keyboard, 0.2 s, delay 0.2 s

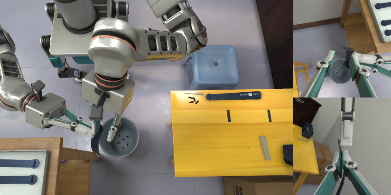R -162 594 82, 91 1 -41, -28 -71 -64, 2. L -118 558 77, -22 85 -48, -91 0 41, 34. Camera 1478, 0 96 29, 100 0 0

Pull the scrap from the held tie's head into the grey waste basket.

R> x1 L> d2 r11 w14 k3 j2 x7
